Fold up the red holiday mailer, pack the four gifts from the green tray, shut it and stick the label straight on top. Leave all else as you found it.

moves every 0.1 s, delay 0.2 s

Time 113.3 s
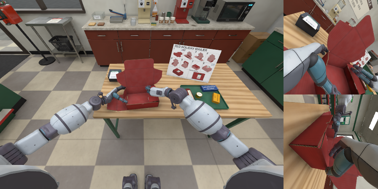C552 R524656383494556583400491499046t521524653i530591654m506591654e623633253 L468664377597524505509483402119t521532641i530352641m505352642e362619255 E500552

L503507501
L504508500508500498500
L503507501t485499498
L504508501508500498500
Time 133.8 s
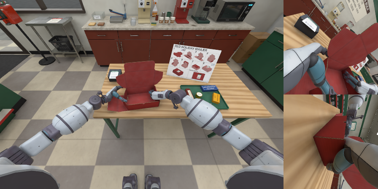C552 R528671385491558581401502488014t521538654i530576654m505569655e629625260 L468662380598520506509484402119t510530641i530389654m505352642e365623253 E500552

R502504502499498500500t501514496i499492498m501497498
R501505501t501513497i500492498m501495498
R500505501500498500500t501512497m500495498
R499505500500498500500t501511497i500496499m500495498
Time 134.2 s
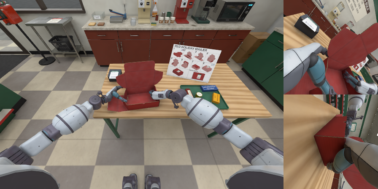C552 R529671386490559580401502486006t522543652i530570653m506569654e630624262 L468662380598521506509484402119t510530641i530389654m505352642e365623253 E500552

R500506500t501512497m500495498
R500508501500498501500
R500510501m500495498
R499513501t502512496
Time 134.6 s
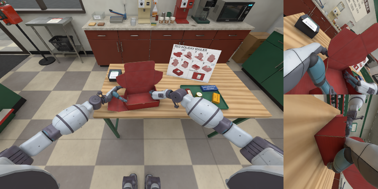C552 R529672386490559580401503486005t521543653i530569653m506568654e630623262 L468662380598521506509484402119t510530641i530388654m505352642e366623253 E500552

R499516501t502513496 Li499500501
R500518501
R500520501 Li499501501
R500522501 Li500501500
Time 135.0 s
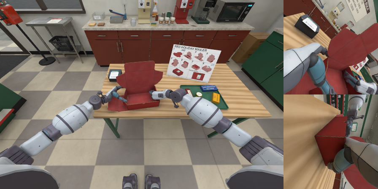C552 R529673387491561579401503486005t518543652i530568653m506568654e630624264 L468662380598521506509484402119t510530641i530388655m505352642e366623254 E500552

R500523501 Li500502500
Li501503499
hold
hold
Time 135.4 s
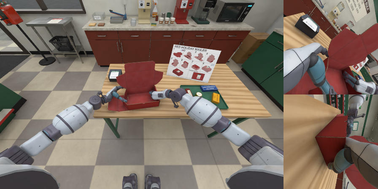C552 R529674387492563577401504487005t518543652i530569653m506568654e629624265 L468663380598520506509484402119t511530641i530388655m505352642e366623254 E500552

hold
Li499502500
hold
R499518501t505518494i500493497m501494497 L502502503501500500500i499498501
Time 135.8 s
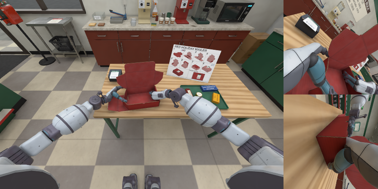C552 R529674387493563577401506486005t518543652i530569653m506568654e629624265 L468663380598520506509484402119t511530641i530389654m505352642e366623254 E500552

R499515501t507530488i500485493m501490495 L503501504498500499500i499499501
R499513501505498506500t508534485i499482492m501488494 L500499504495500499500
R499509501t508534485 L492495504492500499500
R499506501506497504500 L480491502491500499500i501500500
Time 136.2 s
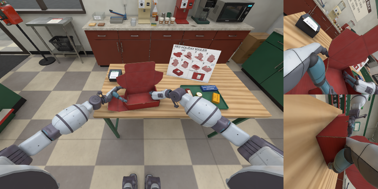C552 R529674386493563577401504487003t518544652i530568652m506568654e629624264 L468662380598520505509480403119t508529641i529388655m505352642e364621256 E500552

R499505501507497502500 L478492501494500499500
L486497500
R498505501
hold
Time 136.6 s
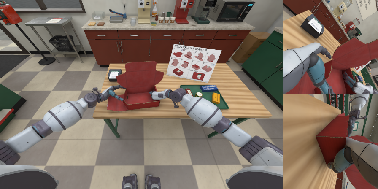C552 R529674386491563578401503486003t519545652i528568652m506568654e630624263 L461659379598519504509472405119t505529641i530388655m505352642e358613256 E500552

R500506501505499502500
hold
hold
R500501501500500500500 L500501501
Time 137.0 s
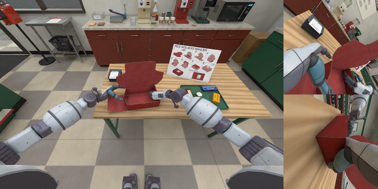C552 R529674386491562578401502486003t519545652i528568652m506568654e630624263 L461659379598519504509472404119t505529641i530388655m505352642e358613256 E500552

hold
hold
hold
R500501498
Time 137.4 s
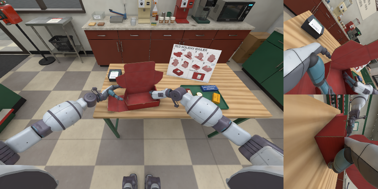C553 R529674386491564577401503486003t519545652i528568652m506568654e629623263 L461659379598519504509472404119t505529641i530388655m505352642e358613255 E500552

hold
Lt503497503i500495500m500502502
Lt510492507i500489500m500508506
Lt511488509i500486499m500512509
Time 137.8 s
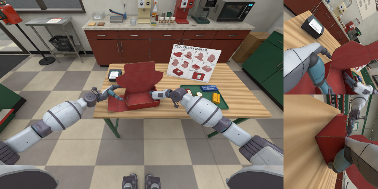C552 R529673386491563577401503486003t518545652i528568652m506568654e630623263 L461659380598519504509472404119t506528641i530387655m505352643e358613256 E500552

L500501499t511486509i500487499m501515510
Lt508490506m500511507
Lt505496502
Lm500503501
